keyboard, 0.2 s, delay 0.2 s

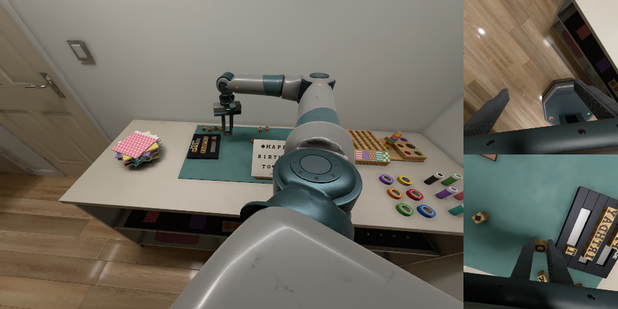R -21 516 665, 0 100 0, -99 0 -16, 23. L -556 329 39, 0 100 0, 57 0 82, 128. Base. Head -55 46. Camera 592, 0 72 70, 100 0 0

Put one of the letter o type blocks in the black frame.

R> a15 f6 s3 e2 x6
